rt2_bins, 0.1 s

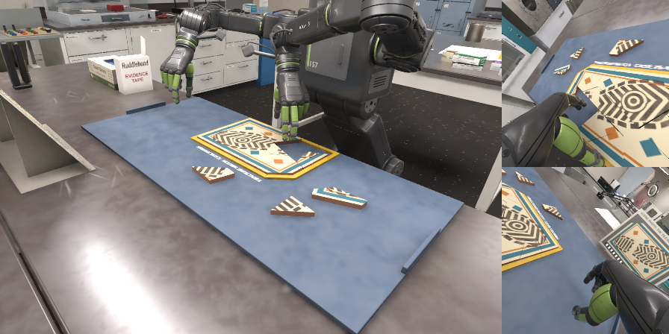R 483 -216 83, 1 1 -100, 88 48 1, 30, tips 15 15 125, 15 78 125, 6 44 74, -10 40 66, -22 39 60. L 351 78 57, -6 -13 -99, -46 -88 14, 96, tips 16 9 124, 23 -102 125, 6 -103 125, -10 -40 66, -21 -39 59. Base. Camera 951 663 399, -56 -66 -49, -77 63 2

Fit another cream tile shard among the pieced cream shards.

0 128 128 128 128 128 128 175 128 128 128 128 128 128 128 128 128 128 128 128 128 128 128 132 134 133 128 128 134 62 128 128 128 128 131 128 128 130 128 128 128 128 128 128 128 128 128 128
